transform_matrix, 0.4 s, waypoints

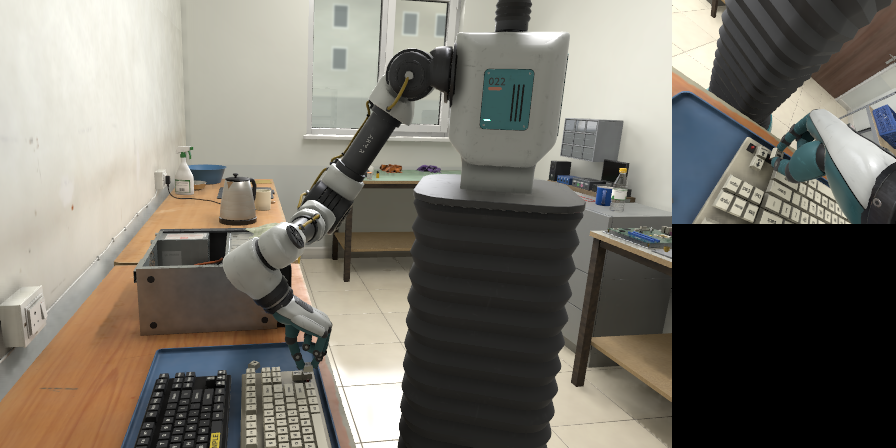R 273 -312 64, 0 0 -100, -42 91 0, 3, tips 17 34 125, 18 59 126, 7 45 62, -10 43 56, -22 42 51. Base. Camera 1072 -59 529, -94 -25 -24, -26 97 3
matrix: -0.906 -0.424 -0.001 0.273 -0.424 0.906 -0.001 -0.312 0.001 0.000 -1.000 0.064; gripper: 0.003; thumb: 0.017 0.034 0.125; index: 0.018 0.059 0.126; middle: 0.007 0.045 0.062; ring: -0.010 0.043 0.056; little: -0.022 0.042 0.051
base: 0.000 0.000 0.000

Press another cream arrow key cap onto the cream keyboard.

matrix: -0.907 -0.422 -0.002 0.274 -0.422 0.907 -0.002 -0.311 0.003 -0.001 -1.000 0.055; gripper: 0.000; thumb: 0.019 0.054 0.118; index: 0.020 0.040 0.118; ring: -0.010 0.042 0.056; little: -0.021 0.041 0.051
